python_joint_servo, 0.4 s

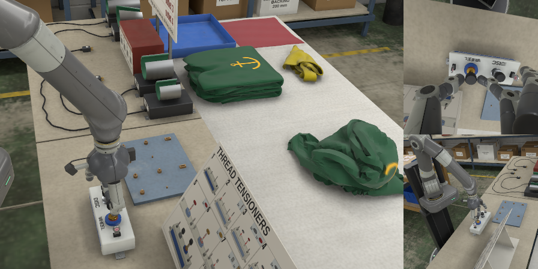R joints 22 17 43 135 -31 39 -87, 408 114 986, 0 0 -100, -42 91 0, 27, tips 0 -26 175, 30 110 168, 0 25 178, -30 111 167. Torso joints 821. Base. Camera 604 -798 1872, 2 81 -59, 100 1 5
arm.servo_j([0.381, 0.294, 0.752, 2.360, -0.542, 0.687, -1.524])
arm.gripper.move(0.027)
arm.move_thumb(0.000, -0.026, 0.175)
arm.move_index(0.030, 0.110, 0.168)
arm.move_middle(0.000, 0.025, 0.178)
arm.move_ring(-0.030, 0.111, 0.167)
torso.move(0.821)
base.move(0.000, 0.000, 0.000)

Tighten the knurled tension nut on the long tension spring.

arm.servo_j([0.567, 0.360, 0.963, 2.362, -0.702, 0.731, -2.275])
arm.move_thumb(0.000, -0.025, 0.176)
arm.move_index(0.030, 0.123, 0.159)
arm.move_middle(0.000, 0.023, 0.178)
arm.move_ring(-0.030, 0.123, 0.158)
